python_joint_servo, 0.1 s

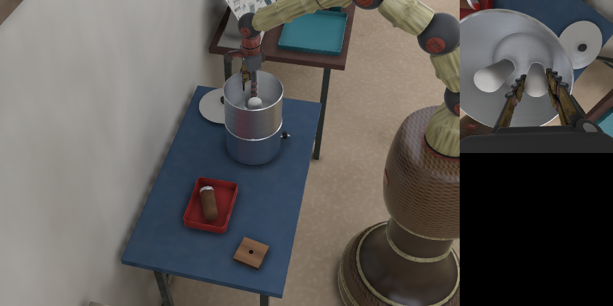R joints 25 35 20 71 0 54 139, 661 -292 257, 0 0 -100, 27 -96 0, 46. Torso joints 256. Camera 685 1137 1531, 3 -66 -75, -100 0 -4
arm.servo_j([0.435, 0.606, 0.357, 1.238, 0.004, 0.938, 2.426])
arm.gripper.move(0.046)
torso.move(0.256)

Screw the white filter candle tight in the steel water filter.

arm.servo_j([0.437, 0.607, 0.360, 1.240, 0.004, 0.934, 2.450])
arm.gripper.move(0.057)
